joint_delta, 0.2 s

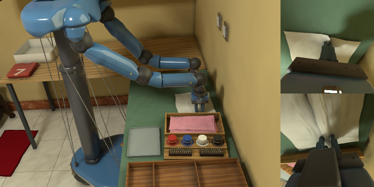R joints -14 46 40 0 -85 -84, 664 -75 794, 0 0 -100, 99 14 0, 25. L joints -11 36 58 0 -94 -72, 631 111 794, 0 0 -100, 99 13 0, 2. Torso joints 639. Base. Camera 634 -1410 1798, -19 82 -54, 98 17 -9

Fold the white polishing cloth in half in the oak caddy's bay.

R500502493501507499499 L500502495501502500498 B500500500
